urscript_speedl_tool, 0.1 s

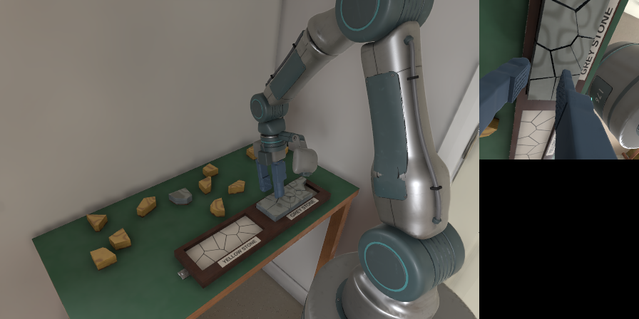R 137 574 704, 18 96 -22, 63 -28 -73, 38. Base. Camera 643, 3 55 83, 100 -5 0

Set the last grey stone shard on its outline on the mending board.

speedl(in_tool([-0.125, -0.098, -0.065, 0.04, 0.01, 0.05]), a=5)
rq_move(99)
set_base([0.000, 0.000, 0.00])
